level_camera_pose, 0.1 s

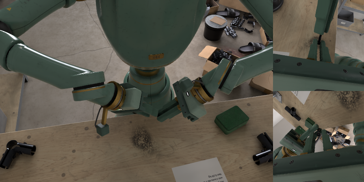R 33 597 389, 69 71 12, -70 62 35, 19. L 67 623 395, -74 66 -14, -17 1 98, 8. Camera 759, -1 79 61, 100 1 0
R508649347569571512430562535019 L517656349426566486483501598008

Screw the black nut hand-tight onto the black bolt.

R508649347569571512430570485019 L517656349426566486483501598000
